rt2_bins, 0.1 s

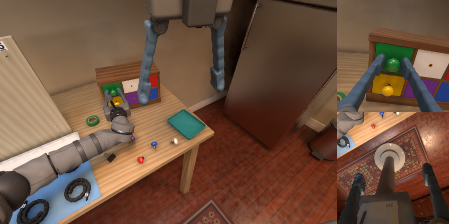R 327 -94 1255, 0 0 -100, 5 -100 0, 124. L 761 99 950, 99 14 -1, 14 -99 0, 34. Camera 100 -18 1430, 70 -16 -70, -22 -98 0

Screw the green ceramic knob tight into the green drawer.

0 128 128 128 128 128 128 0 128 128 128 128 130 128 217
